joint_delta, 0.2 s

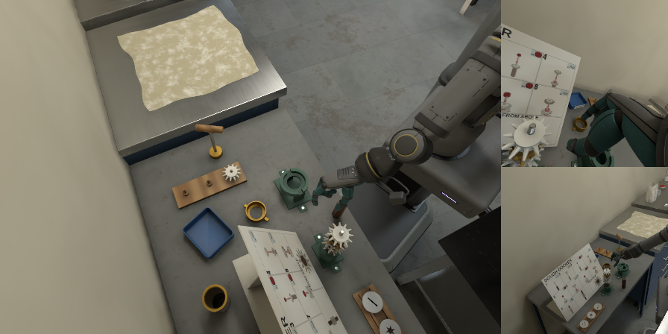R joints 8 -3 2 137 99 -21 -52, 458 -84 202, 33 11 -94, 56 -82 11, 24, tips 13 14 104, 13 64 106, 6 37 62. Torso joints 568. Camera 741 7 888, -29 -37 -88, -72 70 -5

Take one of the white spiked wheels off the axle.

R454480554512553368694501t500500500i500500500m500500500
